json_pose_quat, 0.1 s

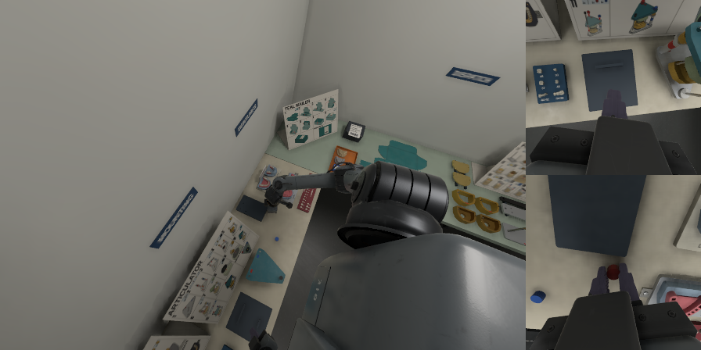R 276 -363 30, 0 0 -100, 35 -94 0, 21. L 126 147 145, 40 -10 -91, -25 -97 0, 0. Base. Camera 188 -59 1019, 21 -43 -88, -90 -43 0
{"right": {"position": [0.276, -0.363, 0.030], "rotation": [0.000, 0.984, 0.180, -0.002], "gripper": 0.021}, "left": {"position": [0.126, 0.147, 0.145], "rotation": [0.026, 0.969, -0.125, 0.212], "gripper": 0.000}, "base": [0.000, 0.000, 0.000]}

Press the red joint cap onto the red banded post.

{"right": {"position": [0.271, -0.335, 0.052], "rotation": [0.000, 0.985, 0.171, -0.002], "gripper": 0.000}}
